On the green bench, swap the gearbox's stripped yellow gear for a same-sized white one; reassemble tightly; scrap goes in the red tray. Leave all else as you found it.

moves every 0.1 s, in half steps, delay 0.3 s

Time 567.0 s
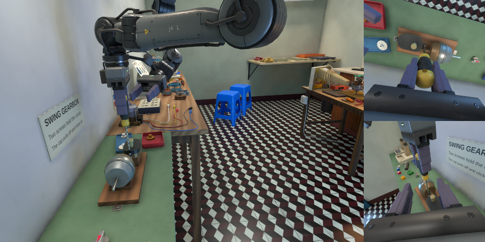C520 R463544427469526408405499532052e479466537 L455548404499600500512500401030e532492355

L501508498500606500500
L500508500500606500500
L501508498500606500500
L503508499501606503500
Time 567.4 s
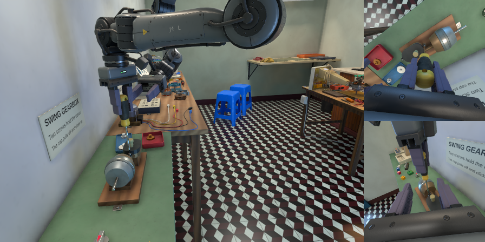C520 R463544427469526408405499532052e479466537 L455548404500600501431500428030e534492359

L503508499499606502500
L501508498500604500500
L501508498500604500500
L501508498500606500500
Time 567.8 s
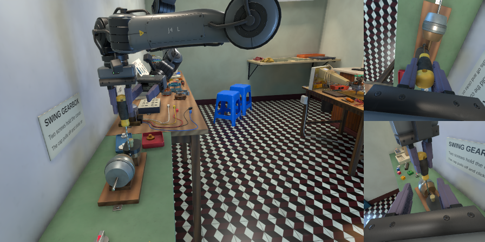C520 R463544427469526408405499532052e479466537 L455548404501600501401501489030e534492364

L501508498500606500500
L503508499499606502500
L501508498502606501500
L501508498502606501500
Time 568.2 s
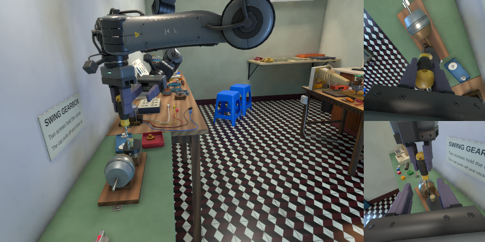C520 R463544427469526408405499532052e479466537 L455548404501600501428501570030e533493370

L501508498499604502500e492502498
L501508498500598500500e496502486
L501508498502562501500
L501508498501524503500
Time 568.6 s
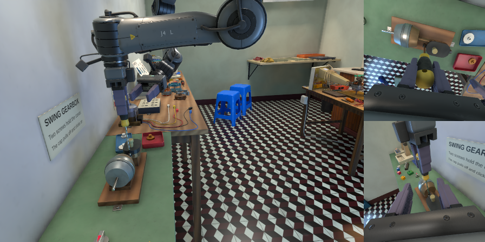C520 R463544427469526408405499532052e479466537 L455548404501600500499500600030e530492376

hold
hold
L500496500
L500488500499494502500e510500499
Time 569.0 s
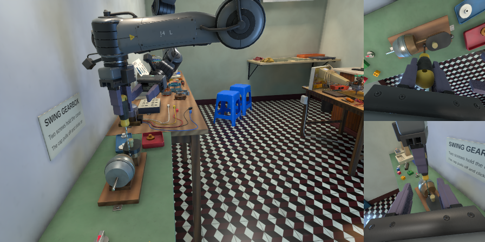C520 R463544427469526408405499532052e479466537 L455548404501600500544500590030e530492376

L500488500500458500500e514500487
L500496500500418500500
L501500498500400500500
L500500500500398500500
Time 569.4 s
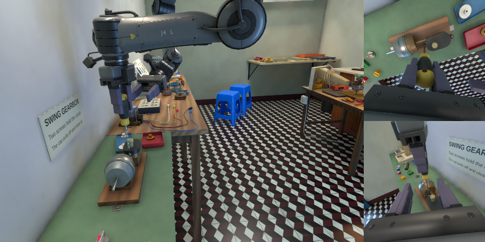C520 R463544427469526408405499532052e479466537 L455547404500600500543500590030e531492376

L502500501500398500500
L500500500500398500500
L500500500500398500500
L500500500500398500500
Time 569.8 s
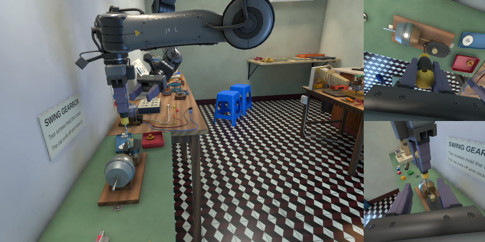C520 R463543427469526408405499532052e479466537 L455546404501600500484500599030e534492371

L500500500500398500500
L500500500499398502500
L499500502499396502500
L498502499500396500500
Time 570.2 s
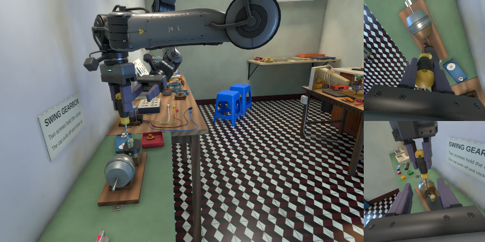C520 R463543427469526408405499532052e479466537 L455546404501600501413500550030e535492365

L498502499500398500500
L500500500500398500500
L500500500500398500500
L500500500500398500500
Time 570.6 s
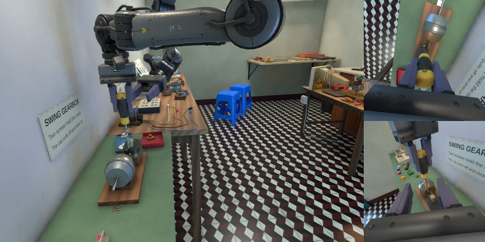C520 R463544427469526408405499532052e479466537 L455547404500600500404500473030e534492359

L500500500500398500500
L500500500500398500500
L500500500500398500500
L500500500500398500500
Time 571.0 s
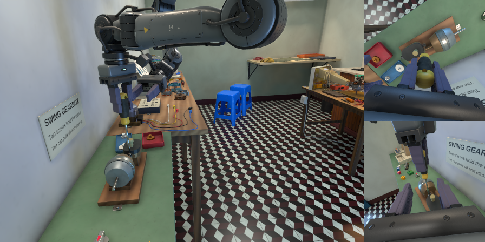C520 R463544427469526408405499532052e479466537 L455547404500600500450500413030e532492355

L500500500500398500500
L500500500500398500500
L500500500500396500500
L500500500500396500500
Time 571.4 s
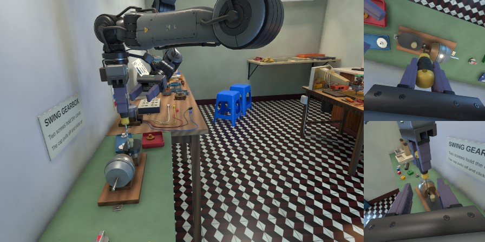C520 R463544427469526408405499532052e479466537 L455547404500600500527500404030e528492352

L500500500500398500500
L500502500500398500500
L500502500500398500500
L500500500500398500500
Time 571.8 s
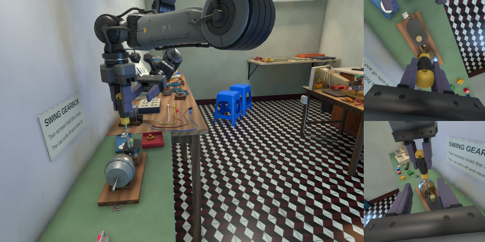C520 R463544427469526408405499532052e479466537 L455547404500600500587500451030e523493350

L500500500498398499500
L500500500498398499500
L500500500500398500500e487498499
L502500501500404500500
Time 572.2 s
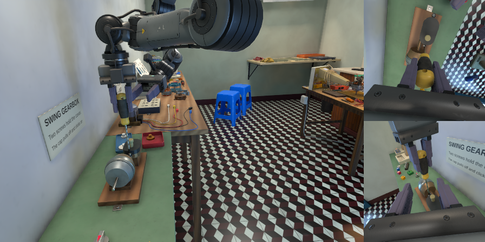C520 R463544427469526408405499532052e479466537 L455547404500600500596500527030e518492349

L500504500500440500500e501502505
L498508499
L503512499500498500500
L500510500500508500500
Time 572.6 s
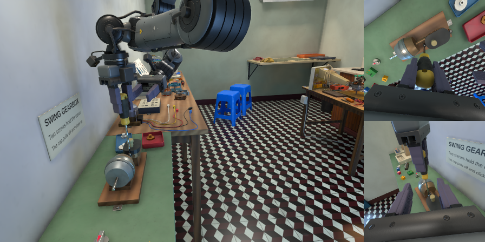C520 R463544427469526408405499532052e479466537 L456547404501600500551500586030e513492348

L500508500500544500500
L500508500499584502500
L501508498502602501500
L501508498502604501500
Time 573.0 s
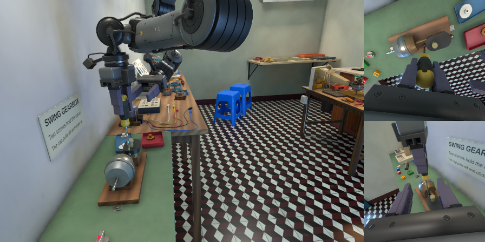C520 R463544427469526408405499532052e479466537 L455548404501600500544499590030e515492350

L503508499499604502500
L502508501499606502500
L500508500500606500500
L501508498500606500500
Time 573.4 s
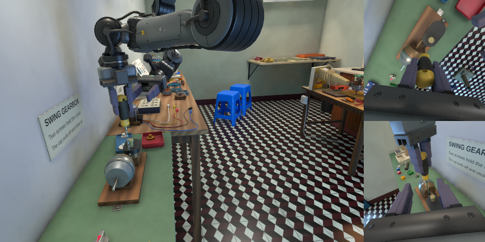C520 R463544427469526408405499532052e479466537 L455548404501600500591499541030e520493351

L501508498502606501500
L501508498502606501500
L500508500500606500500
L500508500500604500500
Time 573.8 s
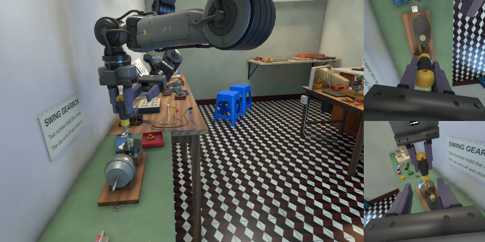C520 R463544427469526408405499532052e479466537 L455548404500600499593499464030e526493352

L502508501500606500500
L503508499500606500500
L503508499500604500500
L503508499500604500500
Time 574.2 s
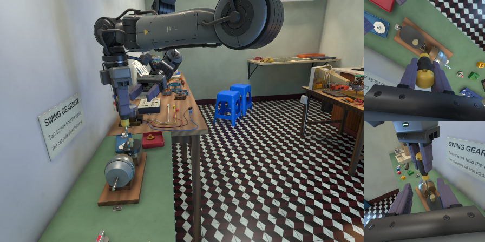C520 R463544427469526408405499532052e479466537 L455548404500600500549500413030e530493354

L501508498500606500500
L501508498500606500500
L501508498500606500500
L503508499500606500500
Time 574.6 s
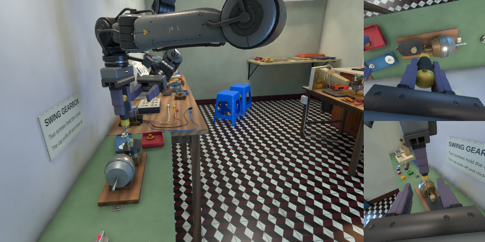C520 R463544427469526408405499532052e479466537 L455548404500600500473500404030e533492357

L503508499499606502500
L501508498500606500500
L501508498500606500500
L501508498500604500500
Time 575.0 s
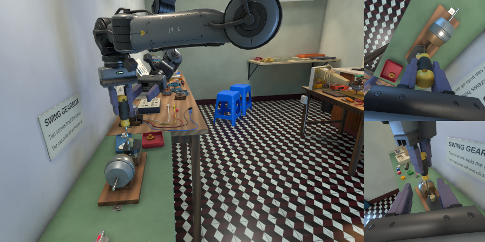C520 R463544427469526408405499532052e479466537 L455548404500600501413501451030e534493362

L501508498500606500500
L501508498500606500500
L501508498502606501500
L503508499501606503500
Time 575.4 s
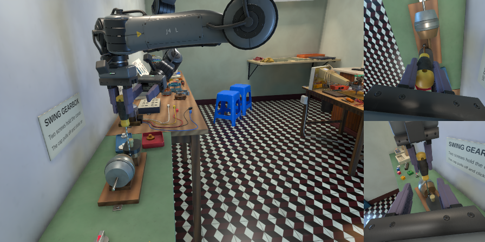C520 R463544427469526408405499532052e479466537 L455548404501600501407501537030e534493367

L503508499499604502500
L501508498500604500500e490500510
L501508498500606500500e494502499
L501508498502600501500e496502486
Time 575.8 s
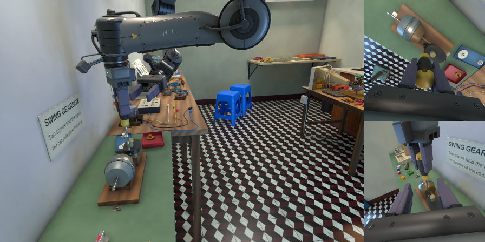C520 R463544427469526408405499532052e479466537 L455548404501600500461500592030e532493373

L501508498502562501500e498502483
L500508500500522500500
hold
hold
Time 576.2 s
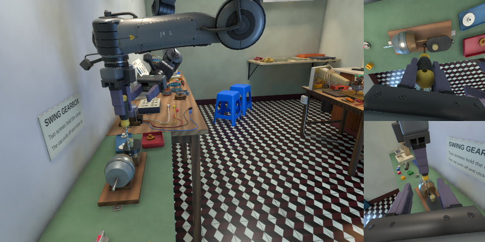C520 R463544427469526408405499532052e479466537 L455548404501600500527500596030e530492376

L501496498
L501488498502494501500
L501488498500458500500
L500494500500418500500
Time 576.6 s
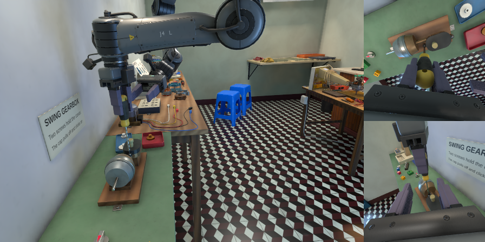C520 R463544427469526408405499532052e479466537 L455548404501600499544500590030e530492376

L500500500499402502500
L500500500499398502500
L500500500500398500500
L500500500500398500500
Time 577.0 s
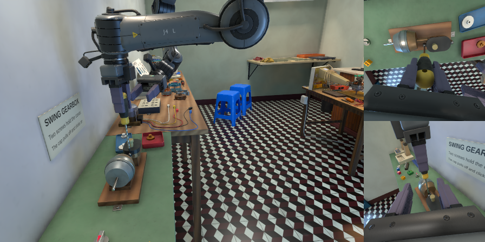C520 R463543427469526408405499532052e479466537 L455546404501600500513500599030e532492375

L500500500500396500500
L500500500502398501500
L500502500500398500500
L500502500500398500500
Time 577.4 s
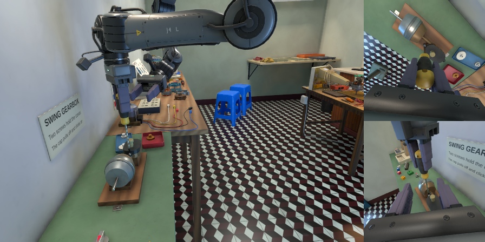C520 R463543427469526408405499532052e479466537 L455546404501600500439500579030e534492368

L499500502500398500500
L500500500500398500500
L498500499500398500500
L498500499500398500500
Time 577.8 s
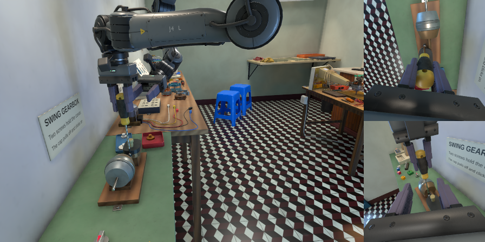C520 R463544427469526408405499532052e479466537 L455547404500600501401500513030e535492363

L500500500500398500500
L500500500500396500500
L500500500500396500500
L500500500500398500500
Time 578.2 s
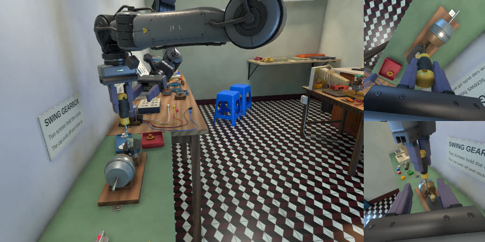C520 R463544427469526408405499532052e479466537 L455547404500600501421500439030e534492358

L500500500500398500500
L500502500500398500500
L500502500500398500500
L500500500500398500500
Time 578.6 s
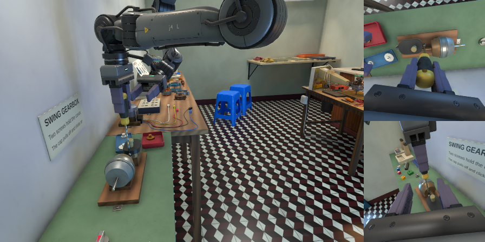C520 R463544427469526408405499532052e479466537 L455547404499600500478500402030e531492354

L500500500500398500500
L500500500500398500500
L500500500500398500500
L500500500500396500500
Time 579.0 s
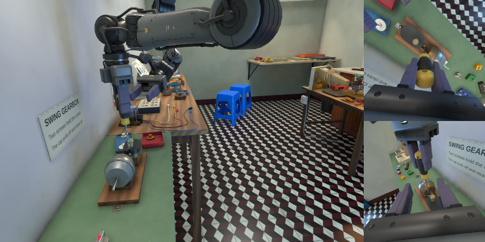C520 R463544427469526408405499532052e479466537 L455547404499600500561500421030e527492351

L500500500500396500500
L500500500500398500500
L500500500500398500500
L500500500500398500500
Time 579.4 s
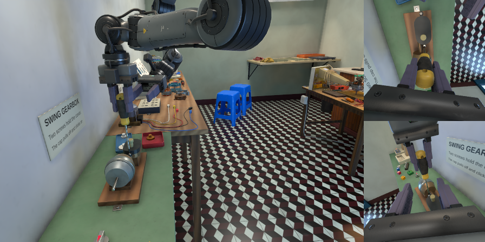C520 R463544427469526408405499532052e479466537 L455547404500600499599500488030e521492350

L500500500500398500500e479498500
L500500500500404500500
L502506501501440498500e503502506
L500510500
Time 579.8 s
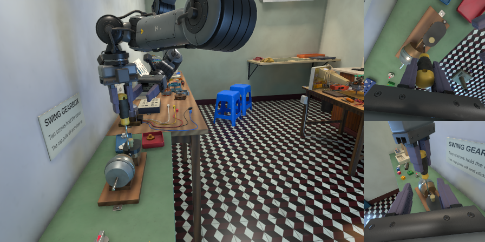C520 R463544427469526408405499532052e479466537 L455547404500600499578500562030e515492349

L502510501500498500500
L500508500499508502500
L498508499500544500500
L501508498500584500500
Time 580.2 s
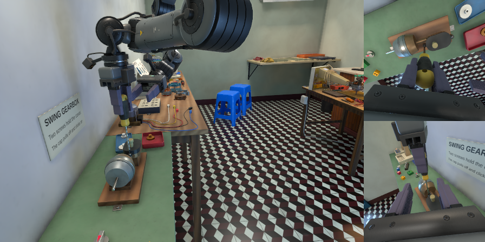C520 R463544427469526408405499532052e479466537 L455548404501600500543499590030e515493350

L501508498500602500500
L501508498501606503500
L501508498502606501500
L500508500500606500500
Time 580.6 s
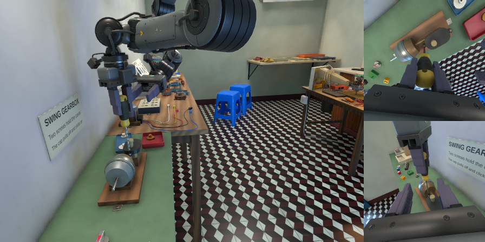C520 R463544427469526408405499532052e479466537 L455548404501600500569499573030e517493350

L500508500499606502500
L501508498502606501500
L501508498502604501500
L502508501499606502500
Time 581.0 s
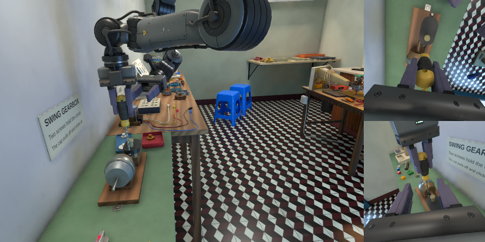C520 R463544427469526408405499532052e479466537 L455548404501600500599499512030e523493351

L502508501499606502500
L501508498500606500500
L501508498500606500500
L501508498500606500500
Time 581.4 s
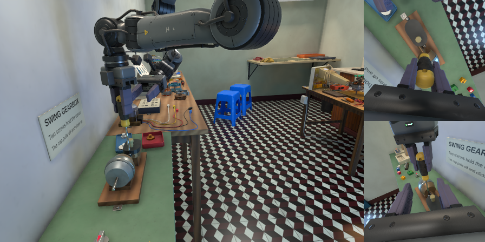C520 R463544427469526408405499532052e479466537 L455548404500600499579500439030e528493352

L500508500500604500500
L500508500500606500500
L503508499500606500500
L503508499502606501500
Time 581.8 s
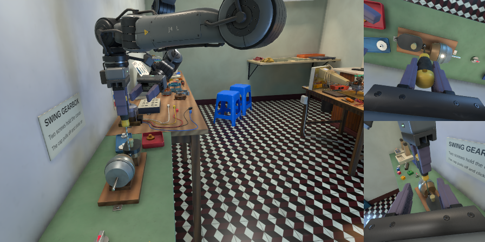C520 R463544427469526408405499532052e479466537 L455548404500600500502500400030e532492355

L503508499500606500500
L501508498500606500500
L501508498500606500500
L503508499500606500500
